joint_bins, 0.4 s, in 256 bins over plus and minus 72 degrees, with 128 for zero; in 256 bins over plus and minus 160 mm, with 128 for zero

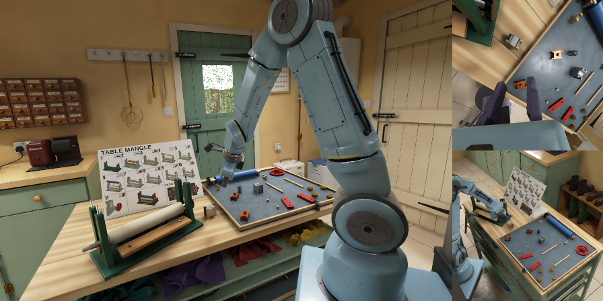R joints 5 15 -23 131 11 9 125, 453 -199 1036, 39 -26 -88, 16 -92 35, 36. Torso joints 552. Base. Camera 144 460 1291, 41 -89 -21, -91 -41 -6

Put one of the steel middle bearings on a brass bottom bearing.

162 128 156 133 143 111 126 128 128 128 128 128
